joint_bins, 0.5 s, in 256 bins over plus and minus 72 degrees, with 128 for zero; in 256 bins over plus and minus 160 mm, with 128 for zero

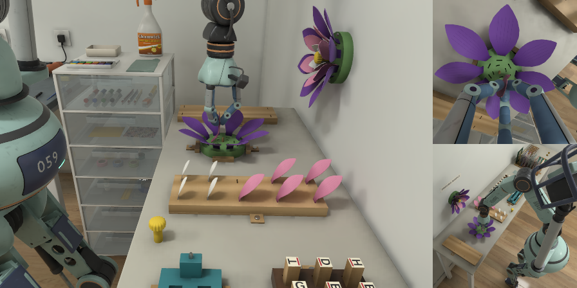R joints -23 30 114 -4 30 -162, 399 177 80, -1 0 -100, -99 -14 1, 2, tips 0 -10 146, 7 4 146, -8 4 145. Torso joints 290. Base. Camera 481 -534 365, -10 89 -44, 99 13 3

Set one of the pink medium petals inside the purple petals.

127 125 135 127 124 130 0 128 128 128 128 128 128 128 128 128 128 128 128 128
